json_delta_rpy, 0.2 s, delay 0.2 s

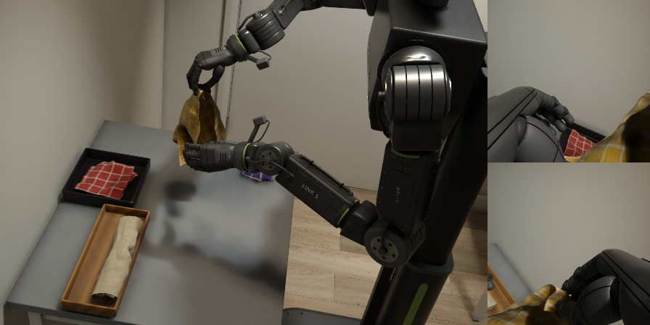R 478 -73 351, 24 15 -96, 90 33 28, 0, tips 14 38 102, 18 49 106, 3 48 105, -11 42 103, -23 44 92. L 456 6 255, 51 -73 -46, -84 -55 -6, 48, tips 12 -9 105, 18 -70 105, 4 -69 105, -11 -70 102, -23 -72 92. Base. Camera 286 1093 1111, 5 -78 -63, -98 -15 11

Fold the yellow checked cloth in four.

{"left": {"position": {"x": 6.6, "y": -9.6, "z": -6.9}, "grip": 0.57, "middle": {"middle_x": 0.0, "middle_y": 1.2, "middle_z": 0.0}, "ring": {"ring_x": 0.0, "ring_y": 1.2, "ring_z": 0.0}}}
